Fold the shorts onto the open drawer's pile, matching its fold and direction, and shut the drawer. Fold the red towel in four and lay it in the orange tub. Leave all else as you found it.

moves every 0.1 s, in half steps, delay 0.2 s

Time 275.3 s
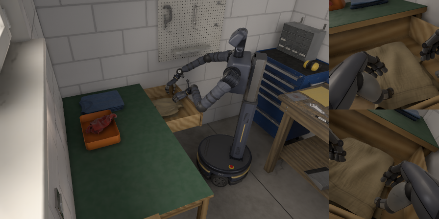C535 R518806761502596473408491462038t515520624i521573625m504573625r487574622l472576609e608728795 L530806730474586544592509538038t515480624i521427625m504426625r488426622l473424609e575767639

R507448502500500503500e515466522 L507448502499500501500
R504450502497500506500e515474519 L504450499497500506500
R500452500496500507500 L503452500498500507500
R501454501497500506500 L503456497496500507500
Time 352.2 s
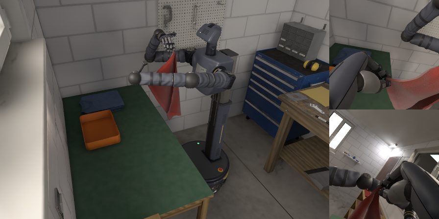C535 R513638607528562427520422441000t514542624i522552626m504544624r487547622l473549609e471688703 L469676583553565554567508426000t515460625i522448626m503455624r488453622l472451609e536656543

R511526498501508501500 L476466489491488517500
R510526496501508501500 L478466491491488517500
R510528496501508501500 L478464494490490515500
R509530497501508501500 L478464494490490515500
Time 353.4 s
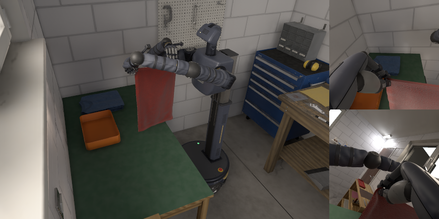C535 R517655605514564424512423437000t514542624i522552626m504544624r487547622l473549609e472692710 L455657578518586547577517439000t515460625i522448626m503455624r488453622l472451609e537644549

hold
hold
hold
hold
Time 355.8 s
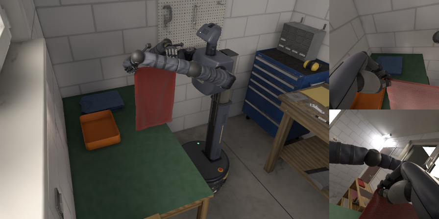C535 R517656605514564424512423437000t514542624i522552626m504544624r487547622l473549609e473692710 L455656578516587547578518440000t516460625i522448626m503455624r488453622l472451609e538643549

hold
hold
hold
hold
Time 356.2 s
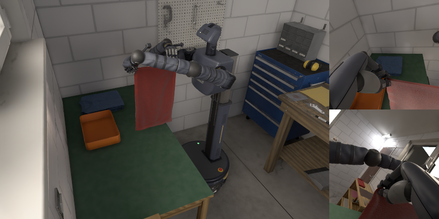C535 R517656605514564424512423437000t514542624i522552626m504544624r487547622l473549609e473692710 L455656578516587547578518440000t516460625i522448626m503455624r488453622l472451609e538643549

hold
hold
hold
hold
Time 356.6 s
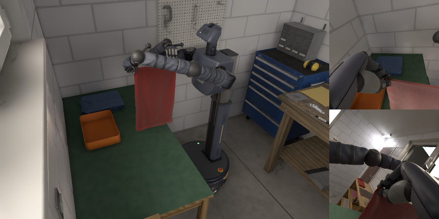C535 R517656605514564424512423437000t514542624i522552626m504544624r487547622l473549609e473692710 L455656578516587547578518440000t516460625i522448626m503455624r488453622l472451609e538643549

hold
hold
hold
hold
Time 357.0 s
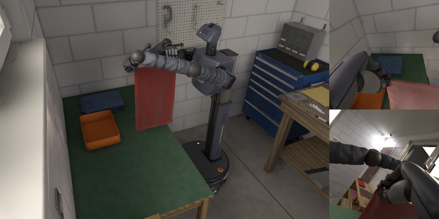C535 R517656605514564424512423437000t514542624i522552626m504544624r487547622l473549609e473692710 L455656578516587547578518440000t516460625i522448626m503455624r488453622l472451609e538643549

hold
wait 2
R504502499 L501504499
R506508497 L503508497500498500500
R510514493 L506514492
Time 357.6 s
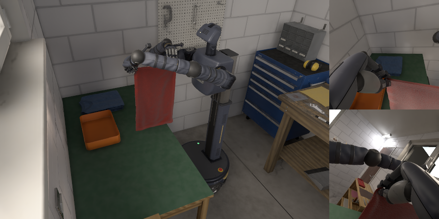C535 R517656605514564424512423437000t514542624i522552626m504544624r487547622l473549609e473692710 L455656578516587547578518440000t516460625i522448626m503455624r488453622l472451609e538643549

R513520490 L509520486500498500500
R515526486 L512528483500496500500e526498470
R515530483 L513534479501496501500e531498466
R518532478 L518534475501496501500
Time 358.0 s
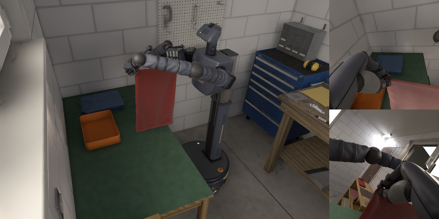C535 R519660603514564424512423437000t514542624i522552626m504545624r487547622l473549609e473694709 L456659576515587547579518441000t516460625i522448626m503455624r488453622l472451609e541643545

R521534472 L519534471501494501500
R521530467 L519530465501494501500
R522526462 L521526458501494501500
R523524457 L521524453501494501500
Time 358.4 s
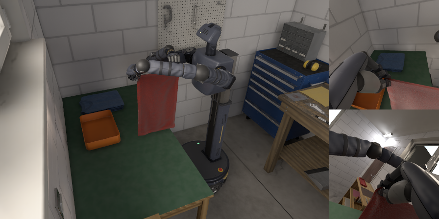C535 R522666598514564424512423437000t514542624i522552626m504544624r487547622l473549609e473699705 L460667571513587548581519444000t515460625i522448626m503455624r488453622l472451609e548643537

R524522453 L521522450503492503500
R523520448 L521520447503492503500
R523520448 L521520447503494503500
R521522453 L518524450501494501500
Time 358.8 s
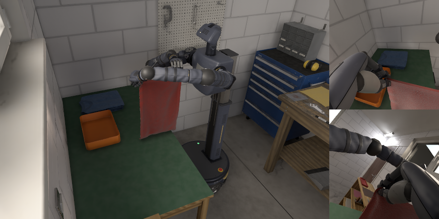C535 R526671589514564424512423437000t514542624i522552626m504544624r487547622l473549609e473703694 L464671562509586550583521448000t515460625i522448626m503455624r488453622l472451609e555645530

R520526457 L517528454501494501500
R520530460 L518532458501494501500
R520534460 L518534458501494501500
R520536460 L518536458501492501500
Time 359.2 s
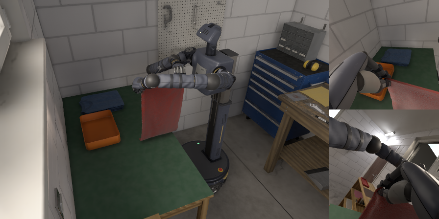C535 R530676579514564424512423437000t514542624i522552626m504544624r487547622l473549609e475708682 L468677552505586551585523452000t515460625i522448626m503455624r488453622l472451609e561648524

R520538460 L518538458501492504500
R520540460501500499500 L518540458501494504500
R518540461 L517542459501494501500
R518540464 L515542461501494501500
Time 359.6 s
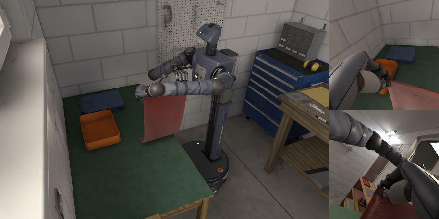C535 R534684570514564424512423437000t514542624i522552626m504544624r487547622l473549609e479714675 L471684543500585552586526457000t515460625i522448626m503455624r488453622l472451609e567652519

R518540464 L517542462501494501500
R518540464 L517542462501494501500
R518540464 L517540462500494503500
R518540464 L515540464500492503500
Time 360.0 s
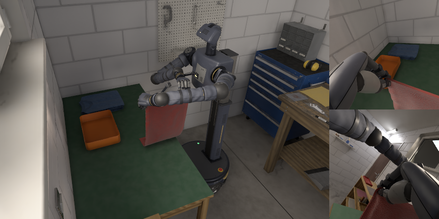C535 R537693562514564425512423437000t514542624i522552626m504544624r487547622l473549609e484721669 L475693535497585553588527461000t515460625i522448626m503455624r488453622l472451609e572657516

R518540464 L515540464498492504500
R518542464 L517540465498494504500
R517542465 L517542465497494503500
R518542467 L514542465499492501500
